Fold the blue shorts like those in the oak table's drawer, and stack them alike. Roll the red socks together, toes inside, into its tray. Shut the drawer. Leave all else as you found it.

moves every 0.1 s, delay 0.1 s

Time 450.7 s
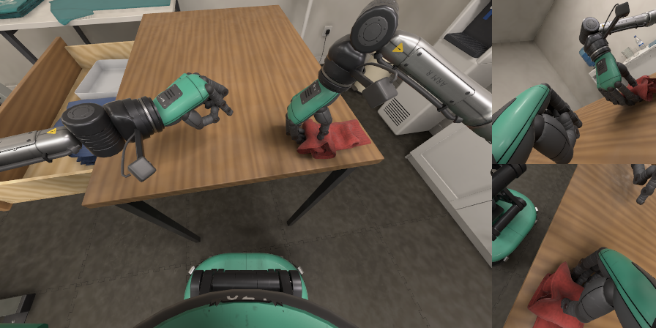C560 R538581317542591499409542503021t515524625i521561626m504560626r488561622l472564609e605552275 L488565322557571542443571458000t521456581i517452625m506456574r490460566l478461560e376537249 E500546

R503500500499500490500t500507499i500493499m500493499r500494500l500495500
R502500500500500491500t500508499i500492499m500493499r500494500l500495500
R502499500500500495500t500504499i500492499m500493499r500494499l500494500
R502499499500500498500i500492499m500493499r500494499l500494500
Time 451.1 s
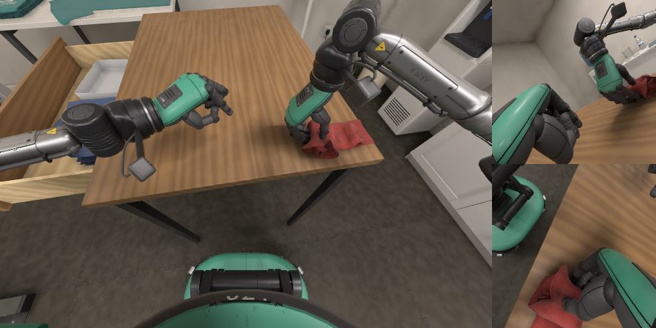C560 R539581317553585499415553503015t514525625i521556626m504554626r488553622l472558609e602551278 L488565322557571542443571458000t521456581i517452625m506456574r490460566l478461560e376537249 E500546

R503499499i500492498m500493499r500494500l500494500
R502499500t501513498m500496498l500493500
Rt503530491i499486494m501493496r500497500
Rt506544481i497478489m501489493
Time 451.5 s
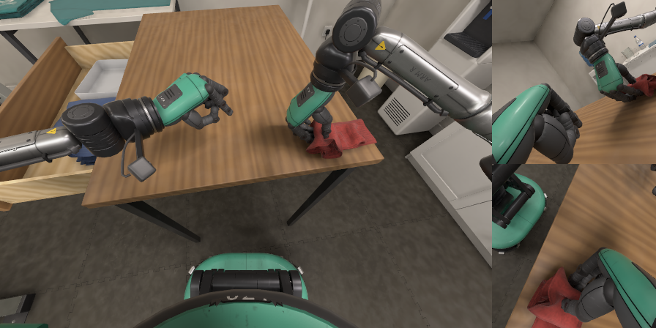C560 R540581317553585498415553503010t514526625i522551626m504551626r488548622l472550610e602551278 L488565322557571542443571458000t521456581i517452625m506456574r490460566l478461560e376537249 E500546

Rt507547477i496475487m501487493
hold
Rt507546477i496475487m502486493
Rt507546477m499485492
